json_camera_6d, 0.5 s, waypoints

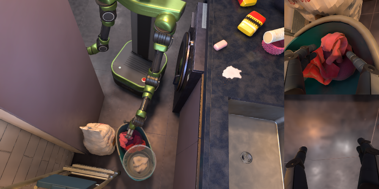R -627 -231 2029, -14 49 86, -99 -14 -8, 126, tips 0 -75 146, 12 74 147, -12 74 147. L -121 323 1671, -43 73 53, 3 -58 82, 78, tips 0 48 146, 12 -47 147, -12 -47 147. Camera 1920, 2 -40 -92
{"right": {"position": [-0.627, -0.231, 2.029], "rotation": [-0.082, 0.862, -0.500, -0.987, -0.141, -0.081], "gripper": 0.126, "thumb": [0.000, -0.075, 0.146], "index": [0.012, 0.074, 0.147], "middle": [-0.012, 0.074, 0.147]}, "left": {"position": [-0.121, 0.323, 1.671], "rotation": [-0.902, -0.366, -0.229, 0.027, -0.577, 0.816], "gripper": 0.078, "thumb": [0.000, 0.048, 0.146], "index": [0.012, -0.047, 0.147], "middle": [-0.012, -0.047, 0.147]}}

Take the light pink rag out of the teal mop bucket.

{"right": {"position": [-0.627, -0.231, 2.029], "rotation": [-0.082, 0.861, -0.501, -0.987, -0.142, -0.082], "gripper": 0.126, "thumb": [0.000, -0.075, 0.146], "index": [0.012, 0.074, 0.147], "middle": [-0.012, 0.074, 0.147]}, "left": {"position": [-0.139, 0.351, 1.712], "rotation": [-0.902, -0.366, -0.228, 0.027, -0.576, 0.817], "gripper": 0.078, "thumb": [0.000, 0.049, 0.146], "index": [0.012, -0.047, 0.147], "middle": [-0.012, -0.047, 0.147]}}
